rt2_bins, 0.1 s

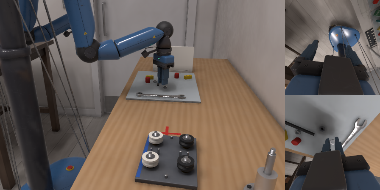R 414 -334 59, 0 0 -100, -8 -100 0, 18. L 277 250 87, 0 0 -100, 0 -100 0, 94. Base. Camera -268 -1132 427, 54 75 -38, 81 -58 0

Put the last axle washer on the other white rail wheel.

0 116 115 131 128 128 128 213 128 128 128 128 128 128 0 128 128 128
